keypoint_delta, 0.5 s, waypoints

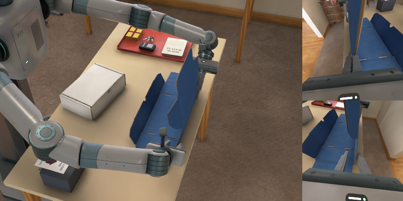R 76 1061 846, 25 61 75, 95 0 -32, 36. L 178 1070 1117, -26 57 -77, -95 -1 32, 3. Base. Camera 1106, -1 70 71, 100 1 0

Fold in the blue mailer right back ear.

R465503534504500499503501496 L500503501505499499496499502 B500500500
